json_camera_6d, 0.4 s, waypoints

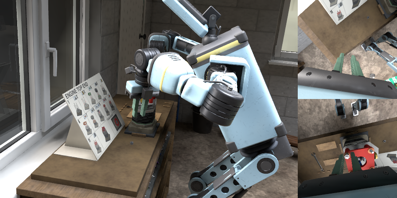R 25 -53 1645, -6 95 30, -17 29 -94, 22. L -36 50 1172, -16 88 44, 87 -8 48, 22. Base. Camera 665, 7 -95 -29
{"right": {"position": [0.025, -0.053, 1.645], "rotation": [0.983, 0.113, -0.146, -0.173, 0.286, -0.942], "gripper": 0.022}, "left": {"position": [-0.036, 0.050, 1.172], "rotation": [-0.461, -0.460, 0.759, 0.873, -0.082, 0.481], "gripper": 0.022}, "base": [0.000, 0.000, 0.000]}

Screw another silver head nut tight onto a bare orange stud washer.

{"right": {"position": [0.025, -0.053, 1.645], "rotation": [0.983, 0.111, -0.145, -0.172, 0.287, -0.942], "gripper": 0.000}, "left": {"position": [-0.036, 0.050, 1.172], "rotation": [-0.461, -0.460, 0.759, 0.873, -0.082, 0.481], "gripper": 0.022}, "base": [0.000, 0.000, 0.000]}
